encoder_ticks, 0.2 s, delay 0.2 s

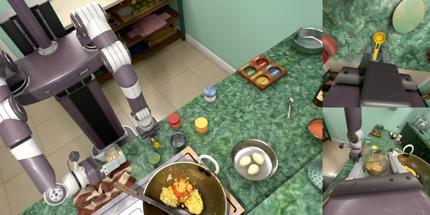R joints 2 60 45 31 -107 -85 -162, 536 3 286, -11 96 -27, 88 22 42, 63. L joints -2 62 43 71 -2 4 3, 402 176 17, 0 0 -100, -3 -100 0, 30. Torso joints 906. Base. Camera 1006 29 1050, -56 22 -80, 55 82 -16
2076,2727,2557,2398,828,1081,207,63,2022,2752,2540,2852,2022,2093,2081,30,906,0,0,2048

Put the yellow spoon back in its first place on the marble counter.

2076,2727,2556,2398,828,1081,207,55,2022,2756,2540,2848,2023,2092,2081,8,906,0,0,2048
